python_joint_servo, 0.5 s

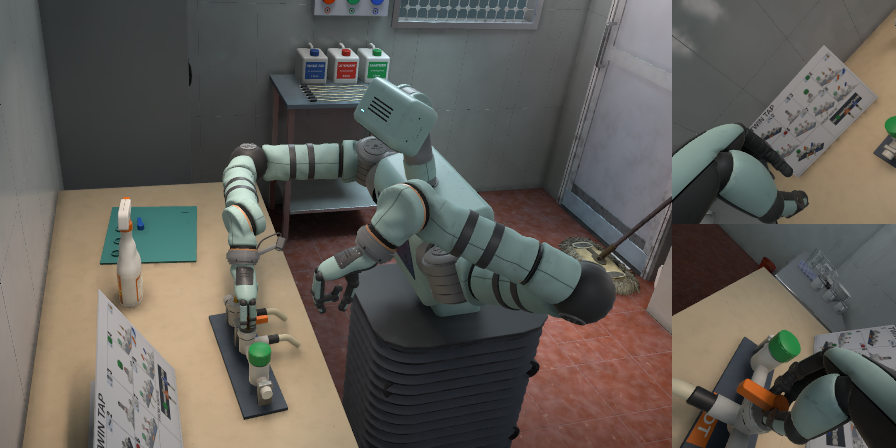R joints 100 35 -70 99 102 -65 24, 485 101 109, 0 0 -100, 19 98 0, 9, tips 13 28 104, 21 49 105, 5 50 104. L joints 87 130 -37 126 139 -87 58, 398 361 331, 0 0 -100, -100 -1 0, 9, tips 12 -24 104, 13 -55 105, 6 -36 62. Torso joints 126. Base. Camera 676 1163 973, -28 -82 -50, -96 27 8
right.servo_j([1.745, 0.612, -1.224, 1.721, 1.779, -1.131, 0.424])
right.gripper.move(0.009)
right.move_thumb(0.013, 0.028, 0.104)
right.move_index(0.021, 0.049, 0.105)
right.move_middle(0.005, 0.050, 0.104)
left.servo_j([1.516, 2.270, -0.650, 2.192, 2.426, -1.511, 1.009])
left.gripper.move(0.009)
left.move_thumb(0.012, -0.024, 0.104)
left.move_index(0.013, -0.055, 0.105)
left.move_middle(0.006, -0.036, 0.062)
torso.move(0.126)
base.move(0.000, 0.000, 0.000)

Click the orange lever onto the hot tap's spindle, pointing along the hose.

right.servo_j([1.754, 0.618, -1.223, 1.728, 1.789, -1.140, 0.433])
right.gripper.move(0.000)
right.move_thumb(0.014, 0.045, 0.098)
right.move_index(0.019, 0.041, 0.102)
right.move_middle(0.005, 0.041, 0.101)
left.servo_j([1.519, 2.273, -0.647, 2.194, 2.430, -1.513, 1.010])
left.move_thumb(0.012, -0.024, 0.105)
left.move_index(0.012, -0.055, 0.105)
left.move_middle(0.005, -0.036, 0.062)
